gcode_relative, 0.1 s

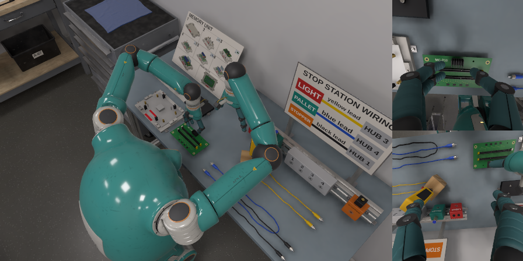R 439 18 260, 0 0 -100, 0 100 0, 126, tips 0 -75 146, 12 74 147, -12 74 147. L 374 187 76, 0 0 -100, 4 -100 0, 46, tips 0 32 146, 12 -31 147, -12 -31 147. Base. Camera -109 -533 1206, 34 50 -80, 79 -61 -4

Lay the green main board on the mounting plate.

T2 G91 G1 X-0.1 Y-0.1 Z-10.8 A0.0 B0.0 C0.0 S46.5
